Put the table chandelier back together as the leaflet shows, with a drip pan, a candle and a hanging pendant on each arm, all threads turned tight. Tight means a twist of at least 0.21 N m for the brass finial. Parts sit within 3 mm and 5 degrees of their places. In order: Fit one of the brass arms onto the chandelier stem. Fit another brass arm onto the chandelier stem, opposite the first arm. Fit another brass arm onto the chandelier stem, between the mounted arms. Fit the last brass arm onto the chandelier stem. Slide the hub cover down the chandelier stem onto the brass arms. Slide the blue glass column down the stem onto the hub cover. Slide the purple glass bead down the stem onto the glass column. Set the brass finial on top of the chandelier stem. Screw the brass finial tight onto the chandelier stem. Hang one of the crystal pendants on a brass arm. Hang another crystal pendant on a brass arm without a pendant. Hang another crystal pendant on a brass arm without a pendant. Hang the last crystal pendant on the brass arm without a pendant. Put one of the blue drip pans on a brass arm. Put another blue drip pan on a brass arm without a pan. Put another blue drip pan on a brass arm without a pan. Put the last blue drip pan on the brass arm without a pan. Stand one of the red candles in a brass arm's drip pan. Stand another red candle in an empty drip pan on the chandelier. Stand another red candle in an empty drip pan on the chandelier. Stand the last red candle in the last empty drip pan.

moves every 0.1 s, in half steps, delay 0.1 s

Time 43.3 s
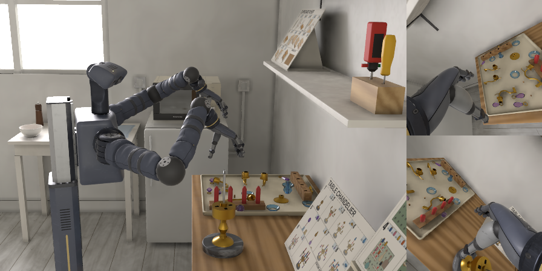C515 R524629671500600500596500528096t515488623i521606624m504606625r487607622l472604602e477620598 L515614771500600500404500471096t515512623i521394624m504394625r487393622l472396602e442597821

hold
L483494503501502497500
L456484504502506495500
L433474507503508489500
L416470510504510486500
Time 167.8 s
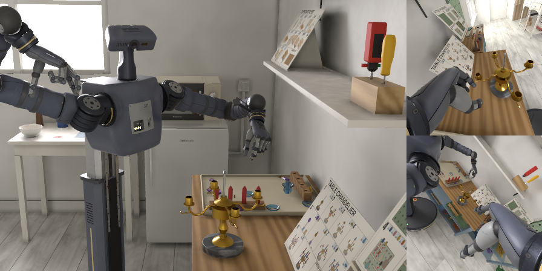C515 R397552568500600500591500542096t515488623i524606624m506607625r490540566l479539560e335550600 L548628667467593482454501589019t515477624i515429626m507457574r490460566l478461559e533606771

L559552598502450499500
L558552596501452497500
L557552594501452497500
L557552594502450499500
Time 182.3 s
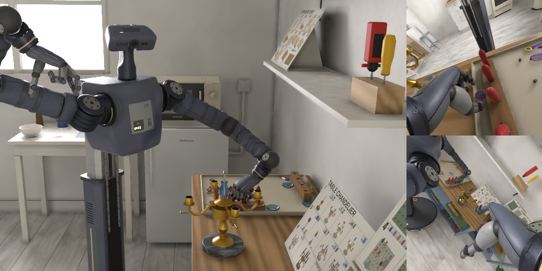C515 R397552568500600500591500542096t515488623i524606624m506607625r490540566l479539560e335550600 L543688698495598519596500527030t515485624i515422626m506457574r490460566l479461560e533622757

L499524503498504497500
L499530503
L500528500
L500522500
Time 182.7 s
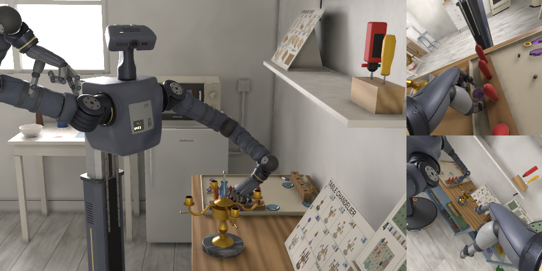C515 R397552568500600500591500542096t515488623i524606624m506607625r490540566l479539560e335550600 L543693698497598518597499525030t515485624i515422626m506457574r490460566l479461560e533624756

L498516501
hold
L500502500
Lt500496500i500505500
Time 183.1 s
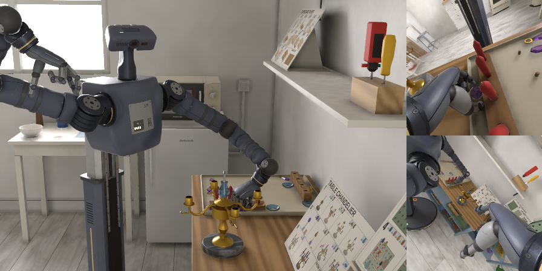C515 R397552568500600500591500542096t515488623i524606624m506607625r490540566l479539560e335550600 L543696698497598518597499525030t515485624i515422626m506457574r490460566l479461560e532625755

Lt500489500i500511500
Lt500491499i501509499m500500499r500500499l500500499
Lt500499500i500503500m500499500r499500500l500499500
Lt500499500i500505499
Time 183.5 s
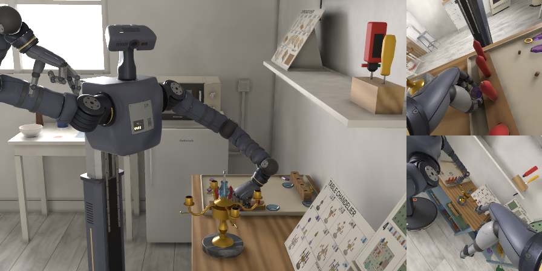C515 R397552568500600500591500542096t515488623i524606624m506607625r490540566l479539560e335550600 L543696698497598518597499525018t515477624i516430625m506457574r490460566l478461559e532625755

Lt501485497i502517496m500500498r500500498l501499499
Lt502472492i504529490m500500497r500500497l501500497
Lt503466488i505532487m500500497l501500497
Lt503468489i504529488m500500497r500500497
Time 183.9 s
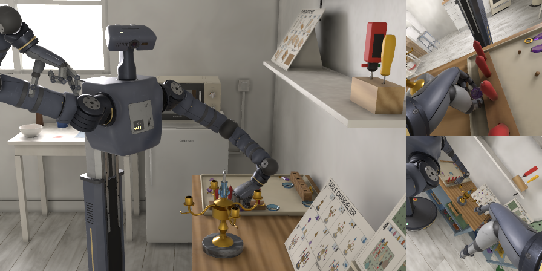C515 R397552568500600500591500542096t515488623i524606624m506607625r490540566l479539560e335550600 L543696698497598518597499525016t515476624i516434625m506456572r490460564l479460558e532625755

Lt504469489m500500497r500500497l500500498
Lt503472491i504526490m500500497l500500498
Lt503476493i504522493m500500497r500500497l500500498
Lt502479494i503519494m500500497l501499498
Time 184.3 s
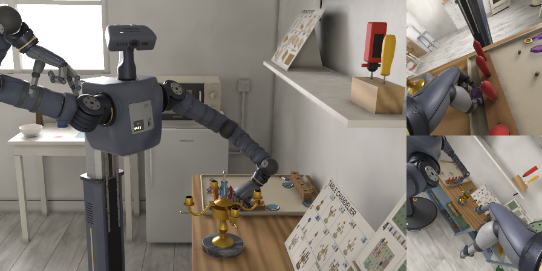C515 R397552568500600500591500542096t515488623i524606624m506607625r490540566l479539560e335550600 L543696698497598518597499525016t515476624i515434625m506456568r490460561l479460555e532625755

L500498500t502484496i503515496m500500497r500499497l501499498
L500482500t501486497i502513497m500500497l500499498
L498462497500498500500t501488497i502512497r500499498l500500498
L494444476499490498500i501511497m500499498r500499498l500499498
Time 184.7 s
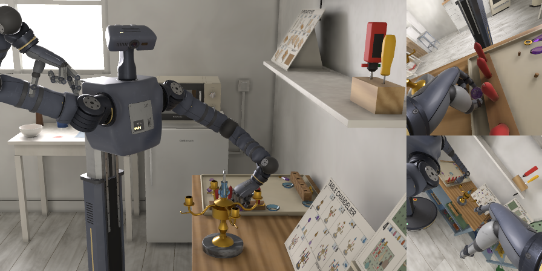C515 R398552568500600500591500542096t515488623i524606624m506607625r490540566l479539560e335550600 L543693698497598518597499525017t515477624i515433625m506456564r490459558l479459553e532624756

L485432453501480497500
L480422435501474497500t502485497i502514496r500499499l500499499
L480416427501470497500t502483496i503516495r499498499
L478414423501468497500t502481496i503518495
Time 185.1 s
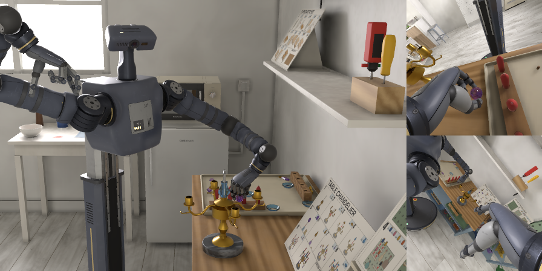C515 R397552568500600500591500542096t515488623i524606624m506607625r490540566l479539560e335550600 L540677687496598518591496540017t515477624i515433625m506455563r490458556l478458551e534622756

L477412421501468497500t502481495e518484471
L476412424502468499500t502480495e521482463
L478412423502468499500t502481495
L478412423502468499500t502483496i502517495
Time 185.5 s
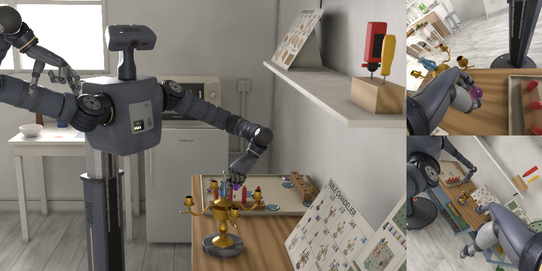C515 R397552568500600500591500542096t515488623i524606624m506607625r490540566l479539560e335550600 L534655667493598518577494564017t515476624i516433625m506455563r490457556l478458551e539618746

L478412423501468497500t502484496i502515495
L476412424501468497500t502485496i502514496
L476412424503468498500
L478412423503468498500t502484496
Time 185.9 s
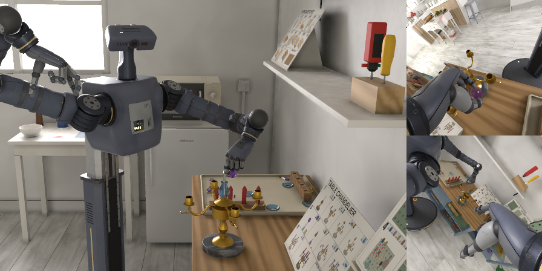C515 R397552568500600500591500542096t515488623i524606624m506607625r490540566l479539560e335550600 L529638652491598518562491578017t515477624i515433625m506455563r490457556l478458551e542615737

L478414423502468499500t502482496i502516496
L477416426502470499500t502481495i502517495
L479420429502470499500
L481440437502474499500t501483496i502517495
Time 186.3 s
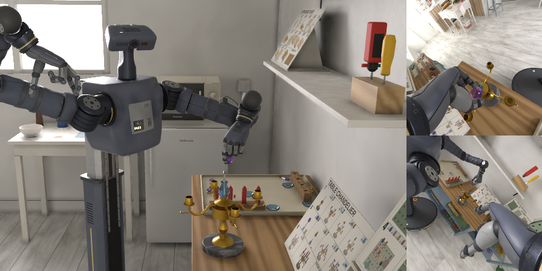C515 R397552568500600500591500542096t515488623i524606624m506607625r490540566l479539560e335550600 L524619636488598518541489590017t515476624i515433625m506455563r490457556l478458551e545606720

L484466447502478499500
L489502463502484499500t501485497i502515496e497490474
L493532479500490500500i502514496e497508495
L500544491t501486497
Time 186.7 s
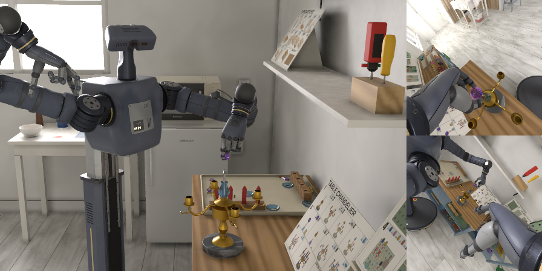C515 R397552567500600500591500542096t515488623i524606624m506607625r490540566l479539560e335550600 L521615625486597518527487595017t515476624i515433625m506455563r490457556l478458551e545600709

L502538499t501487497i502513497
L501520502499500498500t501488497i502512497
Li502511497
hold
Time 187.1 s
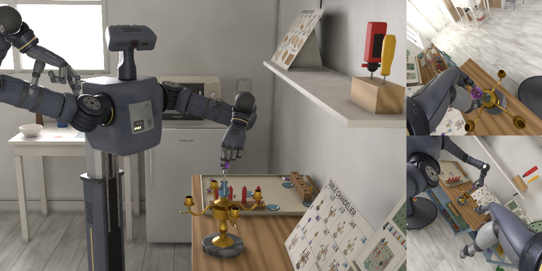C515 R397552568500600500591500542096t515488623i524606624m506607625r490540566l479539560e335550600 L521622624486598517526487596017t515477624i515433625m506455563r490457556l478458551e544604711

hold
Lt501485496i502514496
Lt501483496i502515496
Li502516495
Lt502482495i503517495
hold
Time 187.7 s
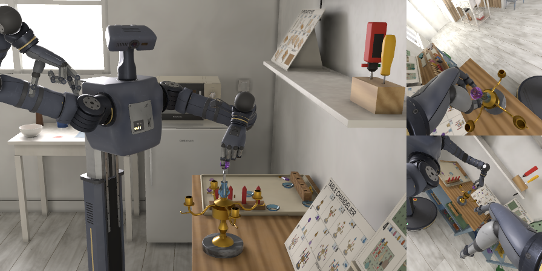C515 R397552568500600500591500542096t515488623i524606624m506607625r490540566l479539560e335550600 L521622624486598517526487596017t515476624i515433625m506455563r490457556l478458551e544604711

hold
L500506500498500501500
L498512501496500505500
L498514501t502481495i501518494
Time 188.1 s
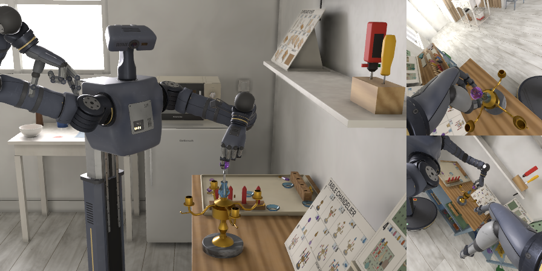C515 R397552568500600500591500542096t515488623i524606624m506607625r490540566l479539560e335550600 L521622624486598516526488596017t515476624i516433625m506455563r490457556l478458551e544604711

L501512502
L500508500i502518494
Li503518495
hold
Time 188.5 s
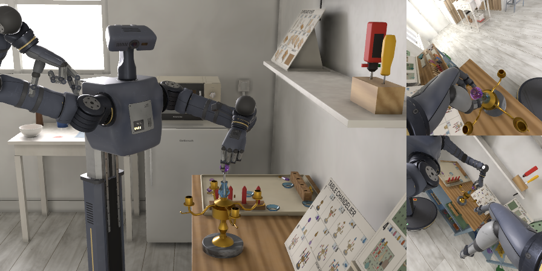C515 R397552568500600500591500542096t515488623i524606624m506607625r490540566l479539560e335550600 L521625624484598515527489596017t515476624i515433625m506455563r490457556l478458551e544607712

hold
Lt502482496i502517495
hold
L500512500t502484496i503516495
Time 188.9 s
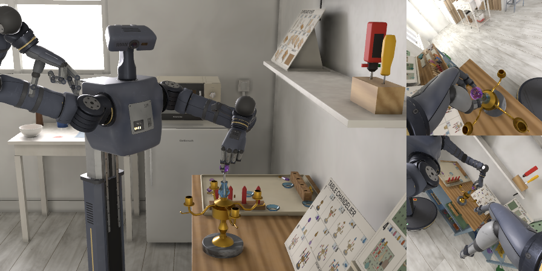C515 R397552568500600500591500542096t515488623i524606624m506607625r490540566l479539560e335550600 L521625624484598515526489596017t515476624i515433625m506455563r490457556l478458551e544607712

L501534502499500498500t502485496i503515496
L501546502i502514496
L501548502
L500532500t501492498i501507498
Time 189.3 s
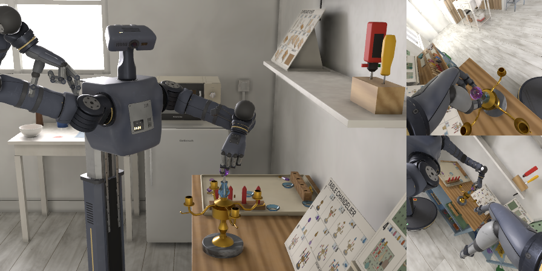C515 R397551568500600500591500542096t515488623i524606624m506607625r490540566l479539560e335550600 L521630625485598515526490596017t515477624i516434625m506455563r490457556l478458551e543609714

L501512502t501500500i501501500
Lt501502500i501499500
Lt500503500i500498500
Lt500504500i500497500
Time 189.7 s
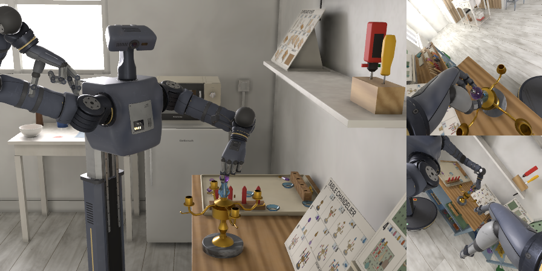C515 R397552568500600500591500542096t515488623i524606624m506607625r490540566l479539560e335550600 L521635625485598515526490596019t516478624i516432625m506455563r490457556l478458551e542612715

L500500500t500505500i500494500m500501503r500501502l500501501
Lt500503500i500494500m500500506r501504503l501503503
Lm500500506r500501505l500501504
Lm500500506r500501504l500501503
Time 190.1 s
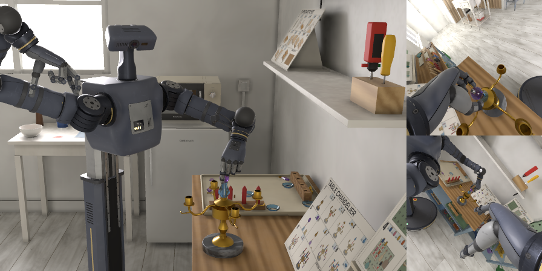C515 R397552568500600500591500542096t515488623i524606624m506607625r490540566l479539560e335550600 L521635625485598515526490596026t516483624i515426625m506456566r490458557l478459552e542612715

Li500499500m500501505r500500507l501500506
Lm500501504r500501505
Lm500500503r500500504
Ll500500501
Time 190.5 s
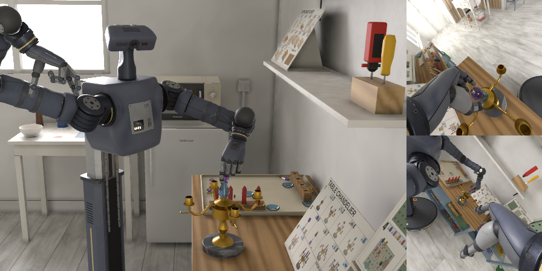C515 R397552568500600500591500542096t515488623i524606624m506607625r490540566l479539560e335550600 L521635625485598515526490596027t516483624i515424625m506457573r490460564l479461558e542612714

Lr500500501
Lt499499500
L500488500
L500468500
L499444510498496501500
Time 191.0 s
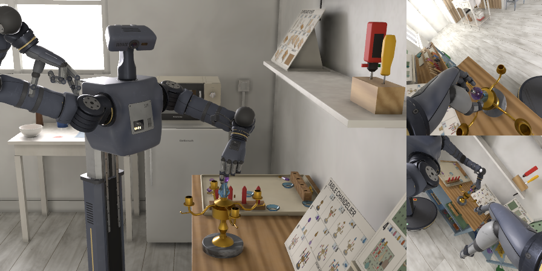C515 R397552568500600500591500542096t515488623i524606624m506607625r490540566l479539560e335550600 L521634625485598515526490596027t515482624i515424625m506456574r490460566l479461559e542611714

L497422527499490503500
L492414552501482506500
L487418580501474511500
L486426599500470512500
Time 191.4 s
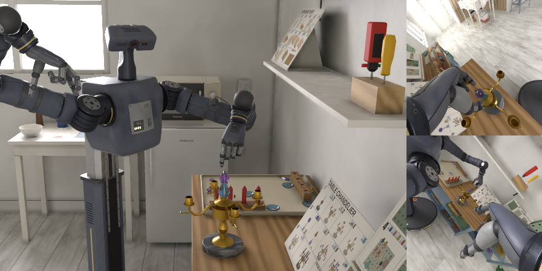C515 R397552567500600500591500542096t515488623i524606624m506607625r490540566l479539560e335550600 L520616633481597512516491598027t515482624i515424625m506456574r490460566l479461559e546604722

L485430604498468513500
L485430604499466514500e501468598
L484430603499466514500e495462603
L484430603498466513500
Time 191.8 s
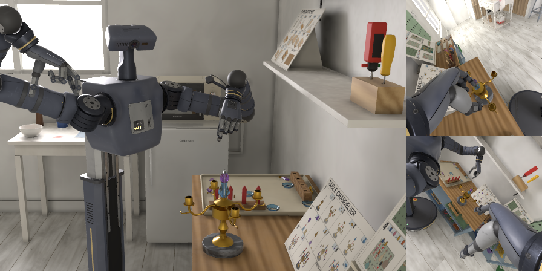C515 R398551568500600500591500542096t515488623i524606624m506607625r490540566l479539560e335550600 L517602652471596505495493600027t515482624i515424625m506456574r490460566l479461559e547599738

L483430605498466513500
L483430605495468512500
L483430605495468512500
L483430605495466512500
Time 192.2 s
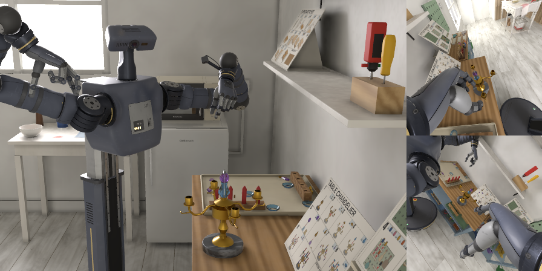C515 R397552568500600500591500542096t515488623i524606624m506607625r490540566l479539560e335550600 L513587675463593493470495595027t515482624i515424625m506456574r490460566l479461559e542591762

L483428605495466512500
L484430603492468511500
L483430601491468509500
L481430602493468508500e347450608
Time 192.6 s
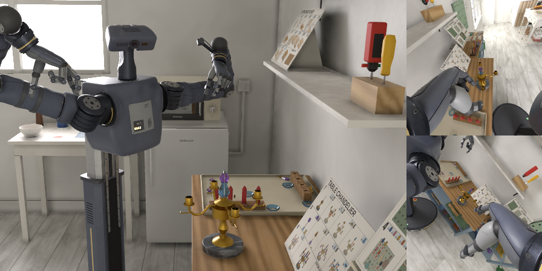C515 R398552568500600500591500542096t515488623i524606624m506607625r490540566l479539560e335550600 L509571697460589478447496584027t515482624i515424625m506456574r490460566l479461559e524581788

L480430605491468509500e368480571
L482430604490468508500e389498548
L484430603490466508500e407504534
L485430604490466508500
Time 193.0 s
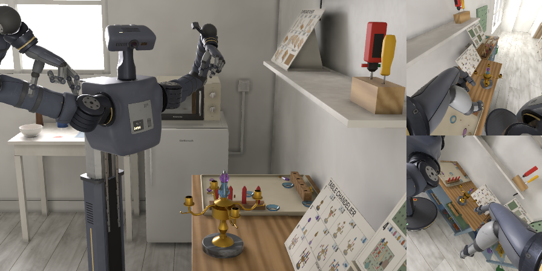C515 R397551568500600500591500542096t515488623i524606624m506607625r490540566l479539560e335550600 L505556719462585462427498569027t515482624i515424625m506456574r490460566l479461559e493575807

L483432605490468506500
L483436597491470505500e428486510
L485446579493476504500e437480505
L488456564495480503500e453480501
